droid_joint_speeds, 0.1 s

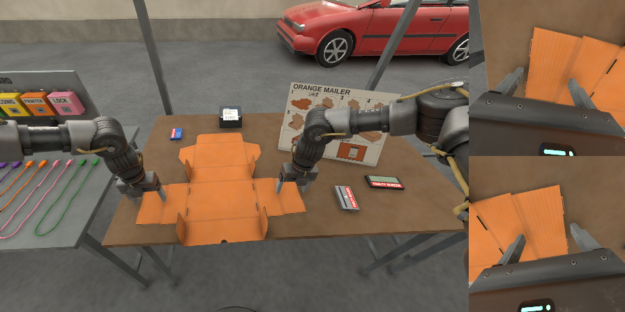R joints 97 33 -120 98 -60 3 -25, 526 -257 31, 0 5 -100, -1 -100 -5, 90. L joints 95 33 -117 97 -63 3 -27, 531 257 31, 0 -5 -100, -1 -100 5, 89. Torso joints 694. Base. Camera 132 -8 613, 71 -7 -70, -9 -100 0

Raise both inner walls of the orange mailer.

[-0.15, -0.05, -0.02, -0.09, 0.08, -0.09, -0.03, 0.18, -0.15, -0.08, -0.02, -0.12, 0.09, -0.08, -0.03, 0.19, -0.002, 0.000, 0.000, 0.00]
